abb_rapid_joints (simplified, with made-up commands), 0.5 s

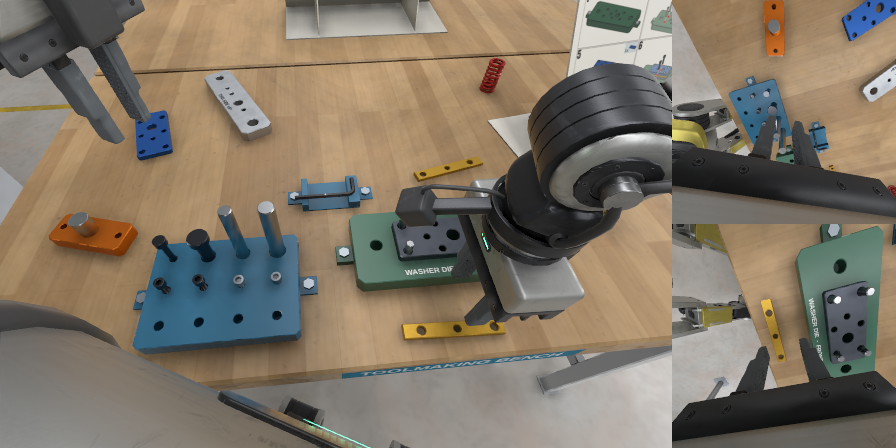R joints 106 27 -107 129 -86 74 -14, 293 -60 78, 1 1 -100, 91 41 2, 43. L joints 130 80 -101 132 114 -106 -40, 281 300 216, 0 0 -100, 100 -7 0, 24. Torso joints 402. Base. Head 20 54. Camera 108 25 405, 55 20 -81, 34 -94 0
T_ROB_R: MoveAbsJ [105.7,26.6,-106.9,128.7,-85.7,73.6,-14.3], v10, fine, tool0;
T_ROB_R: g_MoveTo 42.8;
T_ROB_L: MoveAbsJ [129.8,80.4,-101.4,131.7,114.0,-106.0,-40.0], v10, fine, tool0;
T_ROB_L: g_MoveTo 23.8;
Set_torso [402.3];
Set_base [0.0,0.0,0.0];
Set_head [20.1,54.4];

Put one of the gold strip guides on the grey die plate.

T_ROB_R: MoveAbsJ [102.4,26.1,-111.5,131.7,-92.8,70.7,-9.3], v80, fine, tool0;
T_ROB_L: MoveAbsJ [129.8,80.3,-101.4,131.7,114.1,-106.1,-40.0], v10, fine, tool0;
